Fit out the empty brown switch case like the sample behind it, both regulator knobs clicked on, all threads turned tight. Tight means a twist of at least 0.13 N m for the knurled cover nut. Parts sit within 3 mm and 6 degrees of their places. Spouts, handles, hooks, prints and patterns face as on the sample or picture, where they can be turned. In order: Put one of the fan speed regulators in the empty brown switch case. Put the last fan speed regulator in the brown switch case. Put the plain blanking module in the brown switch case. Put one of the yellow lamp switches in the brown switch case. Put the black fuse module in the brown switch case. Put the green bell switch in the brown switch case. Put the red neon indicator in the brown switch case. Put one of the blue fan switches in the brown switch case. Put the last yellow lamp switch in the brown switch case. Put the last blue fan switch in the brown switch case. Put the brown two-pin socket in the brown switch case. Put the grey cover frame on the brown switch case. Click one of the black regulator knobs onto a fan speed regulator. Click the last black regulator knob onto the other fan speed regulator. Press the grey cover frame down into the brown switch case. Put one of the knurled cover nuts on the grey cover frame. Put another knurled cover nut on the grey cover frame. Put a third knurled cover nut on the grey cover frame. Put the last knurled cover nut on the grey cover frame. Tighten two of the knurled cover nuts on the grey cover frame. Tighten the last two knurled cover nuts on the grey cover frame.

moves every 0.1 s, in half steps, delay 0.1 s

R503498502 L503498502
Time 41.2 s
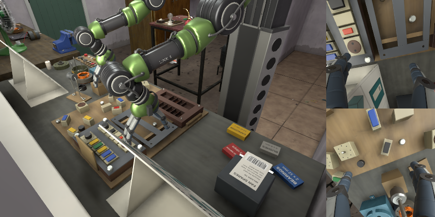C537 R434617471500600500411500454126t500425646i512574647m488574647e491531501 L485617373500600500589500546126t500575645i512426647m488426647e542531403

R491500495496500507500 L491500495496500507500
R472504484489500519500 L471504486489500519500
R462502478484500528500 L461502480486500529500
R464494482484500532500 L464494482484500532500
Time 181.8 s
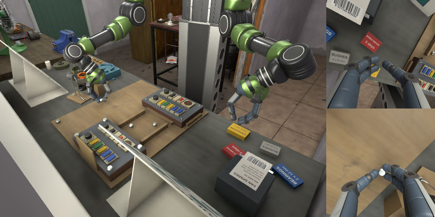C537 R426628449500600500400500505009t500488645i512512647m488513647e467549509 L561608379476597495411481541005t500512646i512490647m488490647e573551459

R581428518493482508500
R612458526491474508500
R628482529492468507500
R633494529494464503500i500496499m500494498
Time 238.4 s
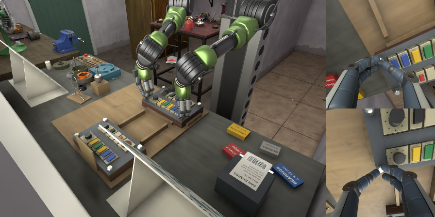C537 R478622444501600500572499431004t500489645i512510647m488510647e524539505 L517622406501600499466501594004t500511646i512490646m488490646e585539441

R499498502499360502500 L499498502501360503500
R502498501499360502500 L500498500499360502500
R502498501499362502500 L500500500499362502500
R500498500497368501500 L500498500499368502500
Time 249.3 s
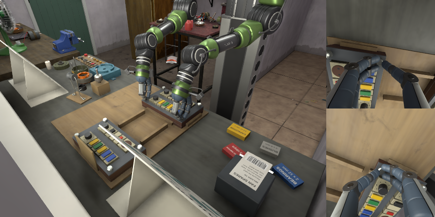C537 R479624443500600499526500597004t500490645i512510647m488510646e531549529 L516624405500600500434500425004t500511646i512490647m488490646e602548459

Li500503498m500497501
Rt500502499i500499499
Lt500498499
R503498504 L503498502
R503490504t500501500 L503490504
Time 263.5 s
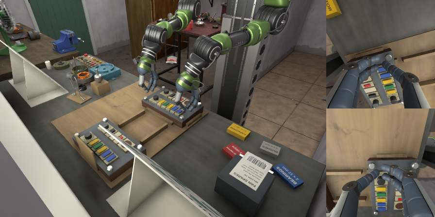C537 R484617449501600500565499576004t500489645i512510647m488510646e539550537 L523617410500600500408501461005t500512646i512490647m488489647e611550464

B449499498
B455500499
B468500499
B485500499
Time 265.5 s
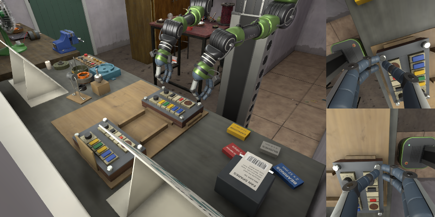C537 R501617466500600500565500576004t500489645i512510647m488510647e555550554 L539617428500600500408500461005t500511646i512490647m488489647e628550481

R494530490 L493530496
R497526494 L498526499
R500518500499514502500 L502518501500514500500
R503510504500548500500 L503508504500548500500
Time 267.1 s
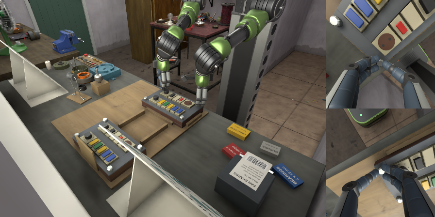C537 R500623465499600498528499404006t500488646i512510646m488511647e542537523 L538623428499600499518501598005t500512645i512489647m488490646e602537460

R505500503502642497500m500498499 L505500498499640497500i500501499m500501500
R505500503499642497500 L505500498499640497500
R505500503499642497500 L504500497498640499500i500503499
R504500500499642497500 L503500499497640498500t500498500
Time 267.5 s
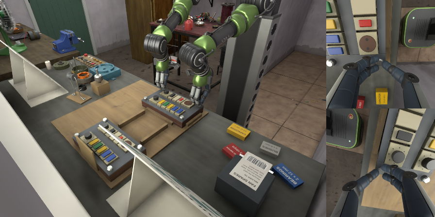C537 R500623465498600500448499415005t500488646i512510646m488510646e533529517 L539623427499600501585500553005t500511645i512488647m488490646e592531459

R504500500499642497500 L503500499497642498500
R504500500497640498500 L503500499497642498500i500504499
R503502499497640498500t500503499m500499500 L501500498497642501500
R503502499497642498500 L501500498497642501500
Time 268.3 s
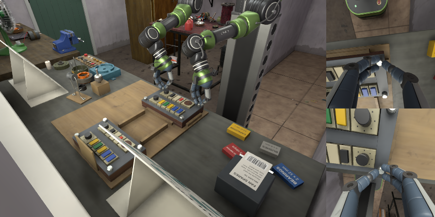C537 R500623464499600501420499560005t500488646i512510646m488510646e538542537 L539623426500600501544501410004t500511646i512490646m488490647e605543474

R500502500497640501500 L500502500496640503500
R498502499497634501500i500501500m500500501 L499500502496634503500m500500501
R500502500497628501500t500504498 L501500503498628503500
R499502502496604503500m500501500 L500500500498604503500i500501500
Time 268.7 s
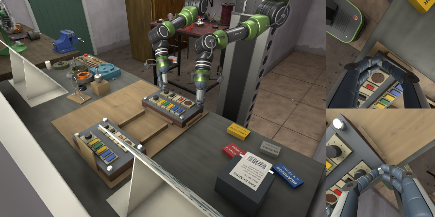C537 R500623464500600502489498599005t500488646i512510647m488510647e548548548 L538623427501600501465501406004t500512645i512491646m488491646e618548479

R500500500496564503500 L501500498498564503500
Li500499500m500498500
hold
Li500499500
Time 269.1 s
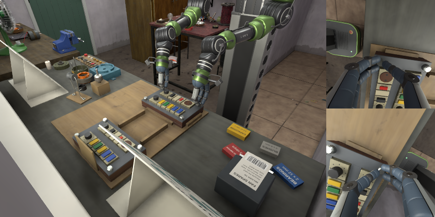C537 R500623464500600500526500597004t500489645i512510647m488511647e552549551 L538623427501600500434501425004t500512645i512491646m488490647e623549480

Ri500501500m500499500 L502500501t500498500
Rt500502500 L502500501499500502500
R501494503 L502492501i500499501
R501486503500496500500 L502486501499496502500
R503486502500464500500 L502484501499464502500
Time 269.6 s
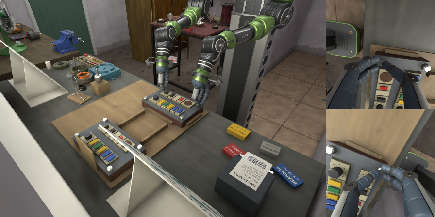C537 R500623464500600500526500597004t500490645i512511647m488511647e552549551 L538623426501600500433501426004t500511646i512490647m488489647e624549481

R503488502500426500500t500501500 L502488501499424502500
R504494500500392500500t500498500 L502494501500392500500t500501500m500501500
R502496501498372499500 L501498498500372500500
R501498498498364499500i500499500 L501498498498364499500
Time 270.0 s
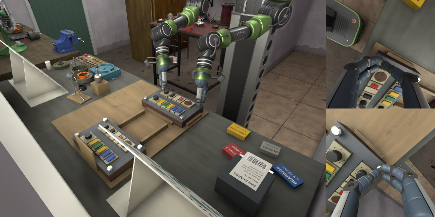C537 R500621465499600501482499598003t500490645i512511647m488510647e550548550 L539621427500600501472501404004t500510645i512489647m488489647e621549480

R501498498498360499500 L501498498497360501500
R503496499498360499500 L502496501498360499500
R503496502499360497500 L503496502498360499500
R504496505501360498500 L505496503501360498500
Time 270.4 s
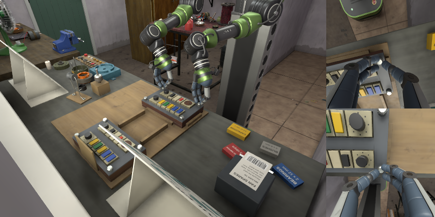C537 R500621464499600500416499554004t500489645i512510647m488510647e541544540 L539621426499600500552501414004t500511645i512489647m488490647e609544476

R504496505501360498500 L505498503501360498500
R503496504500360500500 L505498503501360498500
R503496504502360501500 L503496504501360498500
R503498504502360501500 L504496505501360498500
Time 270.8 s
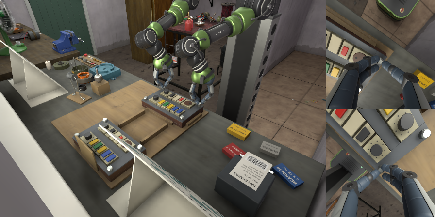C537 R500621465499600499404499473004t500489645i512510647m488510647e533536528 L539621427499600500598501481004t500511645i512489647m488490647e596537468

R503498504503360499500 L503496504501360498500
R503496504503360499500 L503496504502360501500
R501496503502360501500 L503496504502360501500
R500496504502360501500 L503496504502360501500
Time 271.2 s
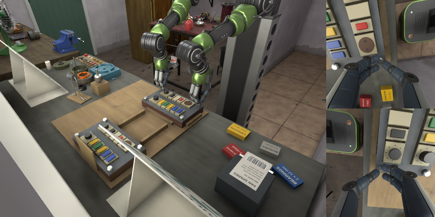C537 R500621465500600499455499411004t500489645i512510647m488510647e533531519 L539621427500600499580501560004t500511645i512489647m488490647e592532460

R500498504502360501500 L503498504502360501500
R500498504502360501500 L501498503502360501500
R501498503501360503500 L500498504502360501500
R499498502501360503500 L498498503502360501500
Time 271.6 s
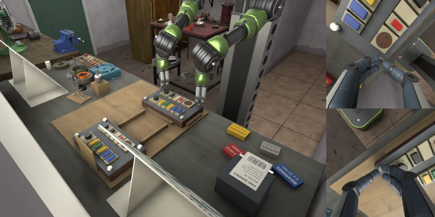C537 R500621465501600499536499407004t500489645i512510647m488510647e541535522 L538621427500600499510501600004t500511645i512489647m488490647e601536460

R499498502501360503500 L500498504502360501500
R499498502501360503500 L499498502502360501500
R500498500499360502500 L499498502502362501500
R500498500499360502500 L500498500499362502500
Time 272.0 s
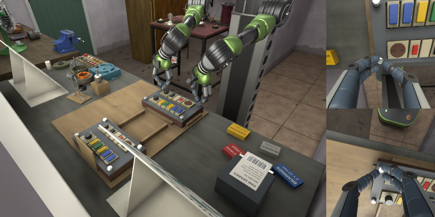C537 R499621465500600500593500464004t500489645i512510647m488510647e549543534 L538621427501600500432501574004t500511645i512489647m488490647e613544467

R500498500499360502500 L500498500499360502500
R502498501499366502500 L500498500499366502500
R502498501497376501500 L500498500499376502500
R501500498497392501500 L500500500497392501500
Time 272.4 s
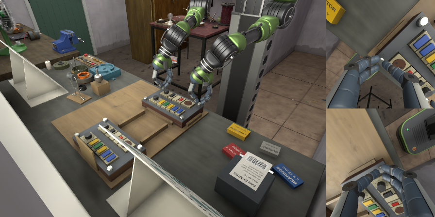C537 R500621465500600501590499544004t500489645i512510647m488510647e553548547 L538621427501600501400501501004t500511645i512489647m488490647e623548476

R498508499497428501500 L497508501497428501500
R498514499499472502500 L497514501499472502500
R501514503500530500500 L501514503500528500500
R501508503500574500500 L503508502500572500500
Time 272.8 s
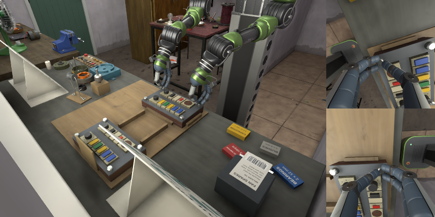C537 R499623464500600500567500574004t500489645i512510647m488510647e554549551 L538623427500600500406500465004t500511645i512489647m488490647e625549480

R500502504500606500500t500500501 L503502504500606500500
R500502504499624502500i500501500 L503502504499626502500m500499500
R500502504499636502500 L502502505501636503500
R500502504501642503500 L502502505502640501500
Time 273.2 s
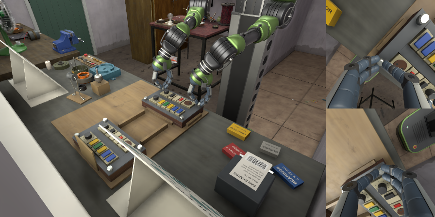C537 R499623465501600499597499522005t500488646i512509646m488510647e553548546 L538623427501600499403501524005t500512646i512489647m488491646e622548476

R500502504502644501500 L503500506502642501500m500499501
R502502505502642501500i500501501 L504500505503642499500m500499501
R503502504502642501500i500501501 L505500503503642499500
R503502504503642499500 L505500503503642499500t500498500m500499500
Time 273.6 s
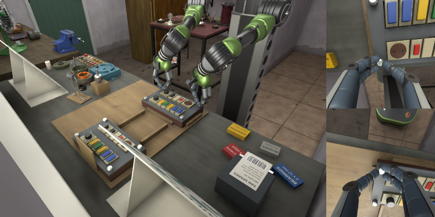C537 R499623465500600498582499443005t500489646i512510646m488510647e548543533 L538623427500600498453501588006t500512646i512489647m488490647e613544467

R503500504503642499500 L505500503503642499500i500501499
R504500505503642499500i500502501 L506500501502642497500
R504500505503642499500 L506500501502642497500
R504500505503642499500t500501499 L506500501500642496500
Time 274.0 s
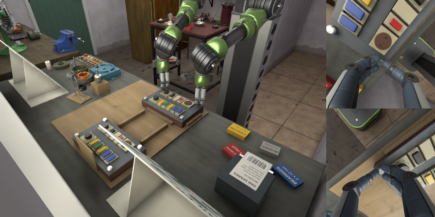C537 R500623465499600498512498401005t500488646i512510647m488510647e540534521 L538623427499600499534502594006t500512646i512490646m488489647e600535459

R505502503501642498500 L506500501499642497500t500497499
R505502503501642498500 L507500499499642497500m500501500
R503500502499642497500 L507500499499642497500
R503500502499642497500 L505500498499642497500t500497499
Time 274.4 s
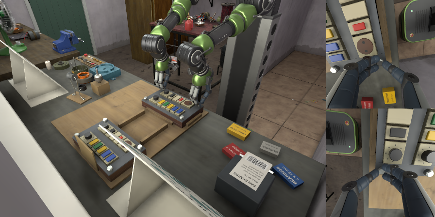C537 R500623465498600499435498424006t500488645i512511647m488510647e532530518 L539623427498600499592502538006t500512646i512489646m488489647e592531460

R504500500499642497500i500499500 L504500497499642497500i500501500
R504500500499642497500 L504500497499642497500
R503500499499642497500t500502500 L503500499498642499500
R503500499499642497500m500499499 L501500498498642499500
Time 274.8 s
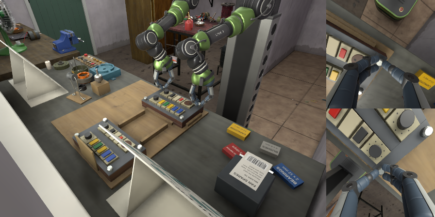C537 R500623465498600500400498497006t500488645i512511647m488511647e532536527 L539623427499600501590501457005t500511645i512489647m488489647e596536468

R503500499499642497500 L501500498497642498500i500502500
R502500501498642499500 L500500500496640500500m500502499
R500500500498642499500 L502500501497640501500
R500502500498642499500 L502500501497642501500
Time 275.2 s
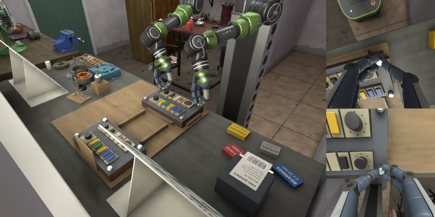C537 R500623464499600501431499572005t500488646i512511647m488511646e540544540 L538623426500600501529501404005t500511645i512489647m488489647e608544476

R500502500497636501500t500502500i500499499 L502500501497638501500
R499500502497628501500m500499500 L501502503497630501500i500502499m500501500
R499500502497610501500 L501502503497610501500
R499500502497574501500 L502502501499572502500
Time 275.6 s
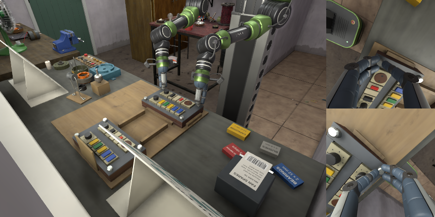C537 R500623464500600501503499600005t500488646i512510646m488510646e549548549 L538623426501600501452501412004t500511645i512490647m488491646e621548480

L502502501499536502500
Rt500502499 L502502501
Rm500499500
hold
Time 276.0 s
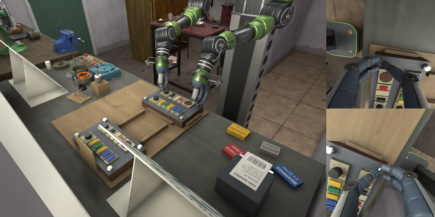C537 R499623464500600500526500596004t500489646i512510646m488510646e552549551 L538623426500600500433500426003t500511645i512490646m488490646e624549480

Lm500500501
R502496501 L503496502t500499500
R502488501 L503488502500498500500
R503486502500472500500i500500501m500499500 L503486502500470500500
R503488502500432500500 L503488502500432500500i500499501
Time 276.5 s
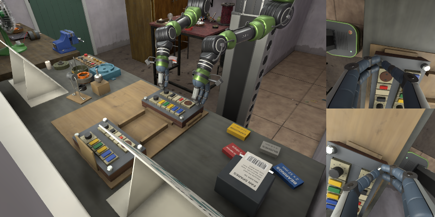C537 R500622464500600500526500597003t500490645i512510646m488510646e552549551 L538622426500600500434500425003t500510645i512491646m488490647e624549481

R503492502500396500500t500499500m500501500 L502494501500398500500t500501500i500499500m500500499
R502496501500374500500m500501500 L503498499500376500500
R503498499498364499500 L501498498498364499500
R503498499498360499500i500500499 L501498498498360499500
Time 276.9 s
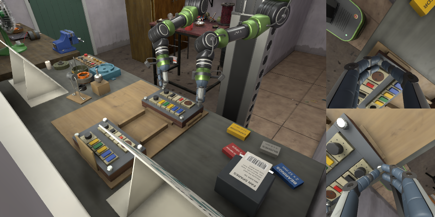C537 R500621465499600501467499594004t500489645i512510647m488510646e548548548 L539621427500600501487501401003t500511645i512490646m488490646e619548480

R503498499498360499500 L503496499498360499500
R503496502498360499500 L505496503500360500500
R503496504501360498500 L505496503500360500500
R504496505501360498500 L505498503501360498500
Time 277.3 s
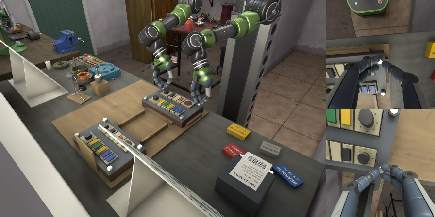C537 R500621465499600499408499538004t500489645i512510646m488510647e539543538 L539621427499600500565501424004t500511645i512490646m488490646e606543475

R503496504503360499500 L505498503501360498500
R503496504503360499500 L504496505501360498500
R503496504502360501500 L504496505501360498500
R503496504502360501500 L503496504503360499500
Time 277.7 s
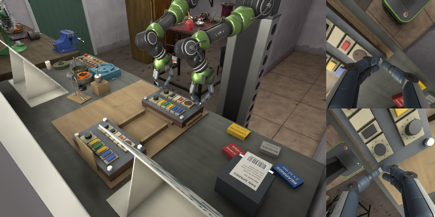C537 R500621465499600499410499457004t500489645i512510646m488510647e532534525 L539621427499600499600501497004t500511645i512490646m488490646e595535467

R502498505502362501500 L503496504503360499500
R501496503502362501500 L503496504502360501500
R502498505503360499500 L503498504502360501500
R501498503502360501500 L503498504502360501500
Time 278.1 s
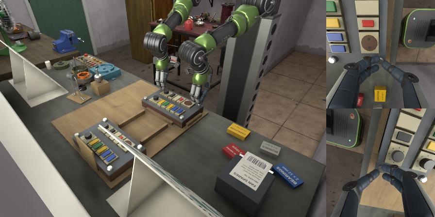C537 R500621465500600499470499405004t500489645i512510646m488510647e534531519 L539621427500600499569501572004t500511645i512490646m488490646e593532460

R500498504502360501500 L501498503502360501500
R499496502502360501500 L498496503502360501500
R499496502502360501500 L498498503502360501500
R499498502501360503500 L500498504502360501500
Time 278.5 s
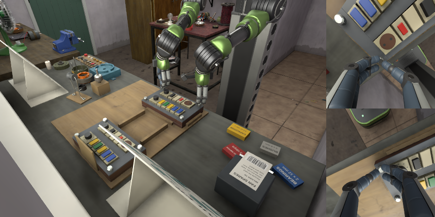C537 R499621465501600499551499414004t500489645i512510646m488510647e542537524 L538621427500600499493501600004t500511645i512490646m488490646e603538461

R499498502501360503500 L501498503502360501500
R501498503499360502500 L499498502502360501500
R502498501499360502500 L500498500499360502500
R502500501499360502500 L500498500499362502500
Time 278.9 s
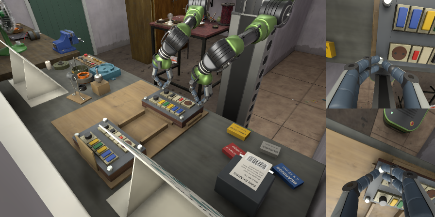C537 R499621465501600500598499480004t500489645i512510646m488510647e550545537 L538621427501600500421501561004t500511645i512490646m488490646e616545469

R500500500499364502500 L500498500499366502500
R500498500497374501500 L500498500499374502500
R501500498497386501500 L500500500499386502500
R498506499497420501500 L498506499499420502500
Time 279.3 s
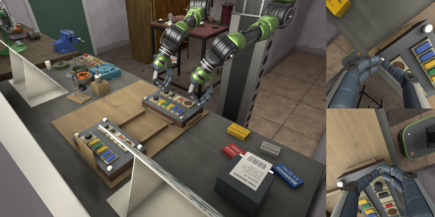C537 R500621465501600501583499556004t500489645i512510646m488510647e553549548 L538621427501600501401501487004t500511645i512490646m488490646e624549477

R498512499497462501500 L497514501499462502500
R501514503500520500500 L499514502498518499500
R501508503500566500500 L501508503498566499500
R501502503500600500500 L503502504500600500500
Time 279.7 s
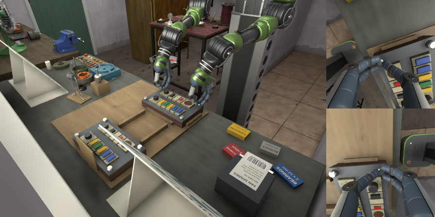C537 R499623464500600500573500569004t500489645i512510646m488511646e554549551 L538623427501600500404501471004t500511645i512490646m488490646e625549479

R500502504499622502500 L504502505499622502500
R500502504499634502500 L502502505501634503500
R499502506501640503500i500501501 L502502505502640501500
R500500504502642501500m500499500 L503500506502642501500m500499501
